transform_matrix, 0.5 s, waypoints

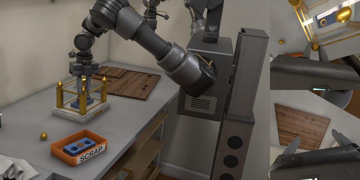R 366 -286 1082, 0 0 -100, -46 89 0, 110. L 522 182 942, 0 0 -100, -70 -72 0, 25. Base. Camera 40 1338 1423, 21 -91 -35, -96 -25 8
right matrix: -0.887 -0.462 0.001 0.366 -0.462 0.887 0.005 -0.286 -0.003 0.004 -1.000 1.082; gripper: 0.110
left matrix: 0.718 -0.697 -0.001 0.522 -0.697 -0.718 0.002 0.182 -0.003 -0.001 -1.000 0.942; gripper: 0.025
base: 0.000 0.000 0.000

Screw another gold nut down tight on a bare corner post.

right matrix: -0.887 -0.461 0.000 0.366 -0.461 0.887 0.005 -0.285 -0.002 0.004 -1.000 1.082
left matrix: -0.288 -0.958 0.000 0.522 -0.958 0.288 0.002 0.182 -0.002 0.000 -1.000 0.942; gripper: 0.018
